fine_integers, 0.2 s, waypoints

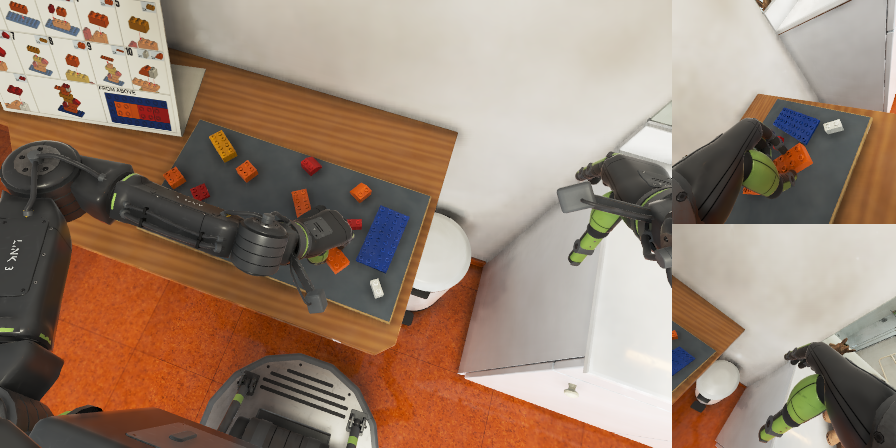R 488 -314 1064, 0 0 -100, 100 0 0, 96, tips 15 -12 123, 21 106 124, 4 106 125, -13 107 122, -28 104 102. L 409 -1 829, 1 0 -100, -83 56 0, 14, tips 15 -28 124, 15 -69 125, 7 -45 63, -10 -42 56, -22 -42 51. Base. Camera 193 -85 1563, 34 12 -93, 32 -95 0
48751,-31364,106400,-22199,-22196,2,9600,1495,-1194,12309,2112,10563,12425,395,10617,12531,-1255,10667,12163,-2815,10435,10223,40876,-144,82903,-14628,27700,7,1406,1530,-2773,12384,1533,-6876,12494,661,-4482,6274,-984,-4186,5647,-2198,-4151,5124,0,0,0

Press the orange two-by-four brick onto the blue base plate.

48761,-31364,106398,-22197,-22194,5,9600,1493,-1193,12310,2112,10562,12425,393,10616,12531,-1256,10666,12164,-2816,10434,10224,42779,-2056,83299,-10245,29604,-188,0,1650,-4385,11907,1739,-5294,12044,661,-4485,6260,-984,-4276,5554,-2132,-4067,5194,-11,18,1
